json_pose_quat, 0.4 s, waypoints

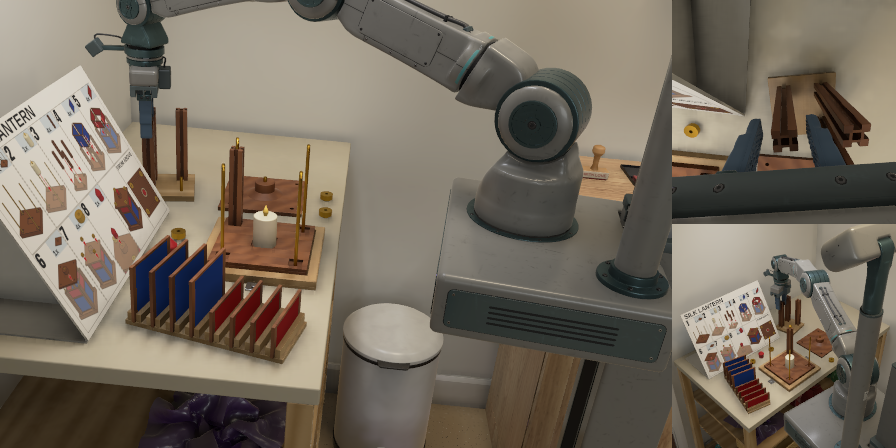R 742 -184 142, 0 0 -100, 35 -94 0, 43. Base. Camera 171 1045 619, 14 -89 -44, -98 -20 8
{"arm": {"position": [0.742, -0.184, 0.142], "rotation": [0.002, 0.984, 0.180, 0.000], "gripper": 0.043}, "base": [0.000, 0.000, 0.000]}

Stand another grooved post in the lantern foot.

{"arm": {"gripper": 0.003}}
